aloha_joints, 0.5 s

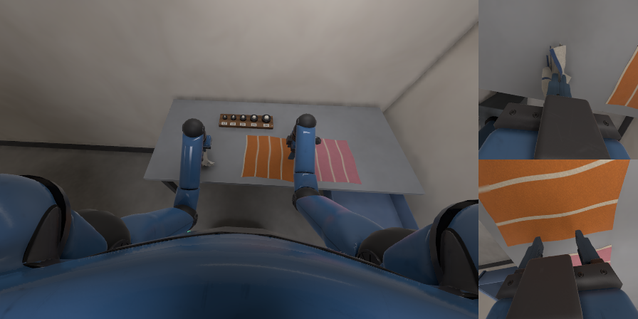R joints 4 24 83 0 -107 -90, 575 -247 861, 0 0 -100, 100 -6 0, 66. L joints -4 11 113 -5 -109 1, 527 207 923, 26 7 -96, 1 -100 -7, 3. Torso joints 677. Base. Camera 97 5 1586, 50 3 -87, 6 -100 0
[-0.065, 0.194, 1.968, -0.095, -1.907, 0.020, 0.04, 0.065, 0.419, 1.455, 0.000, -1.873, -1.574, 0.70, 0.677, 0.000, 0.000, 0.000]

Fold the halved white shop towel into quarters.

[-0.310, 0.275, 1.681, -0.306, -1.902, 0.197, 0.00, 0.065, 0.418, 1.456, 0.001, -1.872, -1.574, 0.70, 0.677, 0.000, 0.000, 0.000]
